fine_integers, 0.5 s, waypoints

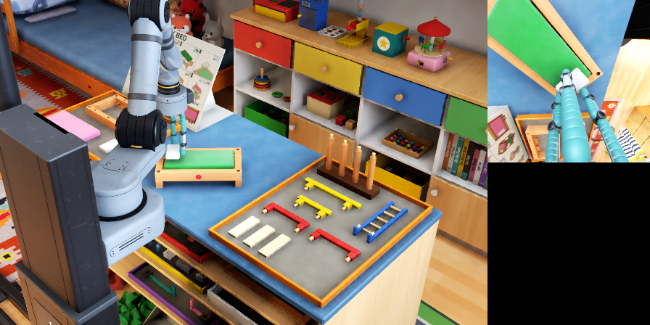R 443 239 95, 0 0 -100, -71 -71 0, 49. Base. Camera -578 -1011 1106, 61 57 -55, 69 -73 1
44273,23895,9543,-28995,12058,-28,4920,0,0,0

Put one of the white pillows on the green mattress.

44418,24032,7943,-29001,12046,-24,3962,3,45,2
